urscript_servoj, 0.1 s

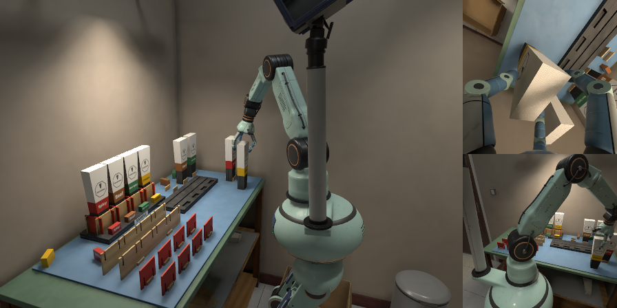R joints 53 29 95 20 48 -66, 363 -415 244, 21 1 -98, 98 0 21, 79, tips 0 -48 147, 41 24 147, -41 24 147. Torso joints 303. Base. Camera -99 1122 693, 31 -91 -29, -95 -32 1
servoj([0.9300, 0.5001, 1.6581, 0.3520, 0.8323, -1.1520])
rq_move(113)
set_thumb([0.000, -0.048, 0.147])
set_index([0.041, 0.024, 0.147])
set_middle([-0.041, 0.024, 0.147])
set_torso([0.303])
set_base([0.000, 0.000, 0.0000])

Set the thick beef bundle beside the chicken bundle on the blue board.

servoj([0.9326, 0.4759, 1.6438, 0.3411, 0.8687, -1.1376])
rq_move(89)
set_thumb([0.000, -0.055, 0.147])
set_index([0.047, 0.028, 0.147])
set_middle([-0.047, 0.028, 0.147])
set_base([0.000, 0.000, -0.0001])
